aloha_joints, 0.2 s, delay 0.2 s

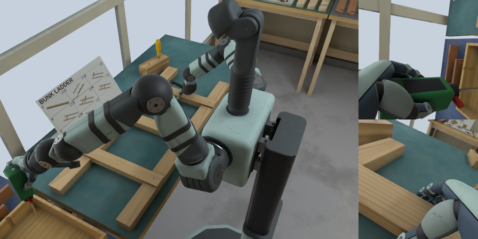R joints 99 59 41 94 49 44 44, 497 -493 41, 49 0 -87, -1 -100 0, 78, tips 12 -6 104, 18 84 105, 3 84 106, -10 85 103. L joints 163 8 -41 107 -27 -9 -53, 506 456 378, 21 44 -87, -94 35 -5, 36, tips 10 -20 104, 21 -69 106, 4 -69 107, -12 -93 101. Torso joints 811. Base. Camera -127 738 1102, 34 -66 -67, -89 -46 0
[2.846, 0.135, -0.716, 1.861, -0.463, -0.152, -0.933, 0.44, 0.010, -0.020, 0.104, 0.021, -0.069, 0.106, 0.004, -0.069, 0.107, -0.012, -0.093, 0.101, 1.728, 1.029, 0.713, 1.638, 0.859, 0.764, 0.773, 0.96, 0.012, -0.006, 0.104, 0.018, 0.084, 0.105, 0.003, 0.084, 0.106, -0.010, 0.085, 0.103, 0.811, 0.000, 0.000, 0.000]

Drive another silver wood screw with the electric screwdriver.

[2.850, 0.132, -0.717, 1.864, -0.463, -0.152, -0.933, 0.26, 0.013, -0.057, 0.088, 0.019, -0.050, 0.103, 0.004, -0.054, 0.104, -0.011, -0.092, 0.101, 1.915, 1.125, 0.716, 1.755, 0.988, 0.749, 0.717, 0.97, 0.012, -0.007, 0.104, 0.018, 0.084, 0.105, 0.003, 0.084, 0.106, -0.011, 0.085, 0.103, 0.811, 0.000, 0.000, 0.000]
